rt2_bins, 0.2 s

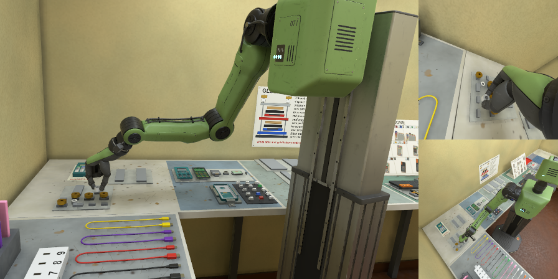R 499 -389 74, 2 -1 -100, 78 -63 2, 4, tips 15 33 124, 15 61 125, 6 44 64, -10 43 57. Base. Camera 618 606 478, -44 -87 -23, -90 44 7

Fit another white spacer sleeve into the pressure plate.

0 103 149 134 128 128 139 255 128 128 128 128 128 128 128 128 128 128 128 128 128 128 128
